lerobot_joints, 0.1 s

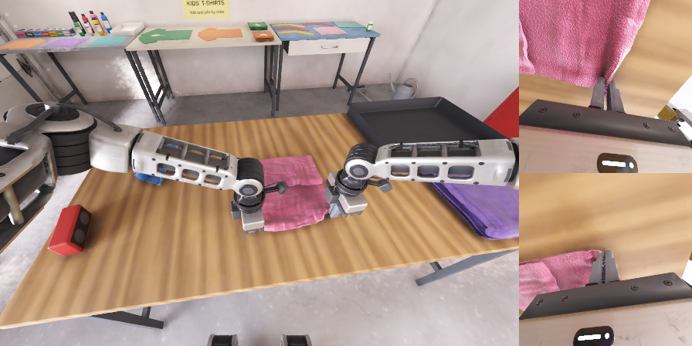R joints 82 47 -112 102 77 -64 -40, 411 -216 21, 0 0 -100, -98 -18 0, 3. L joints 81 16 -113 99 76 -67 8, 368 22 20, 0 0 -100, -98 -18 0, 6. Torso joints 446. Base. Head 0 48. Camera 119 0 517, 67 0 -74, 0 -100 0
{"right_j1.pos": 81.7, "right_j2.pos": 47.0, "right_j3.pos": -112.3, "right_j4.pos": 102.5, "right_j5.pos": 76.9, "right_j6.pos": -63.7, "right_j7.pos": -40.4, "right_grip.pos": 2, "left_j1.pos": 80.9, "left_j2.pos": 15.6, "left_j3.pos": -112.6, "left_j4.pos": 98.7, "left_j5.pos": 76.4, "left_j6.pos": -67.0, "left_j7.pos": 8.1, "left_grip.pos": 6, "t1.pos": 446.2, "forward.pos": 0.0, "left.pos": 0.0, "turn_left.pos": 0.0, "pan.pos": 0.1, "tilt.pos": 48.1}

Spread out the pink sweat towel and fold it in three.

{"right_j1.pos": 82.7, "right_j2.pos": 47.5, "right_j3.pos": -111.8, "right_j4.pos": 103.1, "right_j5.pos": 77.3, "right_j6.pos": -64.6, "right_j7.pos": -40.5, "right_grip.pos": 2, "left_j1.pos": 81.9, "left_j2.pos": 15.9, "left_j3.pos": -112.0, "left_j4.pos": 99.4, "left_j5.pos": 76.8, "left_j6.pos": -67.8, "left_j7.pos": 8.1, "left_grip.pos": 7, "t1.pos": 446.5, "forward.pos": -0.1, "left.pos": 0.0, "turn_left.pos": 0.0, "pan.pos": 0.1, "tilt.pos": 48.1}
